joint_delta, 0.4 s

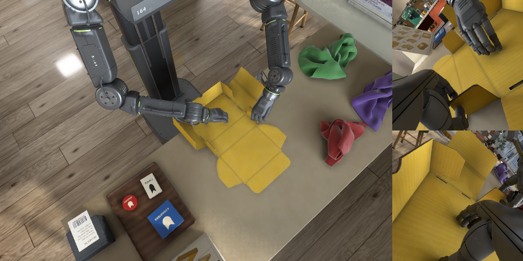R joints 28 21 -57 80 58 -50 -38, 448 -9 14, 0 0 -100, 27 96 0, 63, tips 13 3 105, 18 81 105, 4 76 104, -10 81 102, -23 82 89. L joints 57 30 -86 60 108 -39 -71, 562 128 49, 9 0 -100, -22 98 -2, 0, tips 14 -29 91, 15 -46 93, 5 -36 61, -9 -34 56, -18 -33 50. Torso joints 831. Base. Camera 773 -298 944, -33 19 -92, 61 79 -6

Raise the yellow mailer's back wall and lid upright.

R495499500483512512479517t498485498i500500500m499510501r500500500 L499500500499501499499501t500493500i500500499m500500501r500500500l500500501 T499 B500500500
